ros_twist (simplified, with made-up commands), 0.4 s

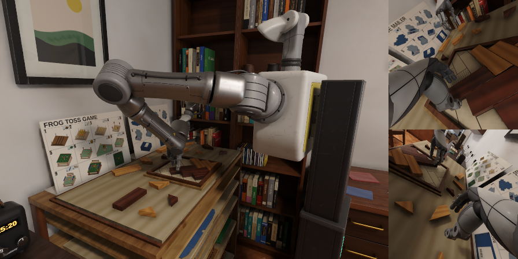R 742 -174 106, 0 4 -100, -5 100 4, 54, tips 13 16 134, 26 86 136, 7 86 135, -11 43 71. L 505 124 58, 3 -2 -100, -86 50 -4, 53, tips 13 -16 134, 26 -86 135, 7 -86 135, -11 -43 71. Base. Camera -177 790 449, 63 -74 -22, -76 -65 1

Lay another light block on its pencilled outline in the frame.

right_twist: {linear: {x: 0.000, y: -0.001, z: 0.000}, angular: {x: 0.00, y: 0.00, z: 0.00}}
right_gripper: {position: 0.054}
right_thumb: {thumb_x: 0.000, thumb_y: 0.000, thumb_z: 0.000}
right_index: {index_x: 0.000, index_y: 0.000, index_z: 0.000}
right_middle: {middle_x: 0.000, middle_y: 0.000, middle_z: 0.000}
right_ring: {ring_x: 0.000, ring_y: 0.000, ring_z: 0.000}
left_twist: {linear: {x: 0.098, y: 0.068, z: 0.070}, angular: {x: 0.00, y: -0.01, z: 0.18}}
left_gripper: {position: 0.054}
left_thumb: {thumb_x: 0.000, thumb_y: 0.000, thumb_z: 0.000}
left_index: {index_x: 0.000, index_y: 0.000, index_z: 0.000}
left_middle: {middle_x: 0.000, middle_y: 0.000, middle_z: 0.000}
left_ring: {ring_x: 0.000, ring_y: 0.000, ring_z: 0.000}
cmd_vel: {linear: {x: 0.000, y: 0.000}, angular: {z: 0.000}}
